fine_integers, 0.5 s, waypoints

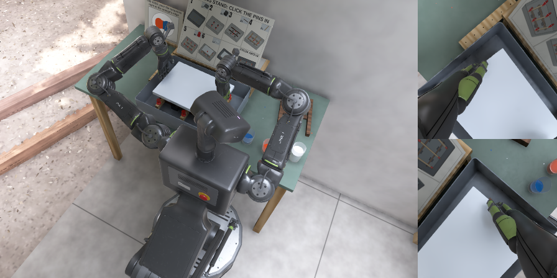R 387 167 976, 8 76 -64, 13 -65 -75, 29, tips 55 104 74, 27 143 97, 4 153 103, -18 144 99, -40 123 85. L 392 324 979, 10 -77 -63, -15 -64 75, 30, tips 56 -103 74, 27 -144 97, 4 -153 102, -17 -145 97, -40 -123 85. Base. Camera -483 -216 2002, 51 21 -84, 46 -89 6
38743,16669,97552,-22696,-1095,-1669,2948,5547,10362,7441,2676,14291,9705,430,15330,10260,-1764,14357,9920,-3989,12285,8540,39168,32396,97862,22599,-1207,1892,2960,5559,-10347,7450,2690,-14356,9682,434,-15258,10241,-1745,-14473,9729,-3960,-12285,8492,0,0,0

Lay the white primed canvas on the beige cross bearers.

38667,17326,96707,-22358,-1185,-1646,1430,5609,10337,7443,2678,13013,10881,429,15310,10131,-1770,14199,10063,-4002,12255,8489,39082,31740,96888,22318,-1301,1834,1460,5608,-10364,7423,2698,-13256,10689,443,-15132,10380,-1675,-13916,10305,-3943,-12280,8498,-2,7,-1
